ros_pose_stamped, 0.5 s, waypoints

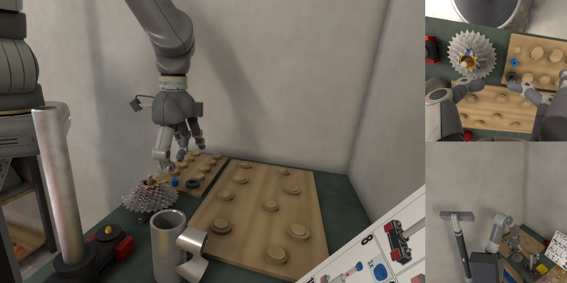R 405 -192 95, 0 -1 -100, 63 78 0, 42, tips 0 -34 158, 30 124 157, 0 31 160, -30 124 158. Camera 259 -678 320, 42 85 -31, 90 -44 4
pose: {position: {x: 0.4054, y: -0.1922, z: 0.0952}, orientation: {x: 0.335, y: 0.942, z: -0.002, w: 0.003}}
gripper: {position: 0.0421}
thumb: {thumb_x: 0.0000, thumb_y: -0.0342, thumb_z: 0.1582}
index: {index_x: 0.0303, index_y: 0.1243, index_z: 0.1567}
middle: {middle_x: 0.0000, middle_y: 0.0312, middle_z: 0.1599}
ring: {ring_x: -0.0303, ring_y: 0.1238, ring_z: 0.1579}

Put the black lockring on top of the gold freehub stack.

pose: {position: {x: 0.4398, y: -0.1784, z: 0.0755}, orientation: {x: 0.588, y: 0.809, z: -0.003, w: 0.001}}
gripper: {position: 0.0416}
thumb: {thumb_x: 0.0000, thumb_y: -0.0343, thumb_z: 0.1579}
index: {index_x: 0.0303, index_y: 0.1242, index_z: 0.1568}
middle: {middle_x: 0.0000, middle_y: 0.0311, middle_z: 0.1600}
ring: {ring_x: -0.0303, ring_y: 0.1252, ring_z: 0.1573}
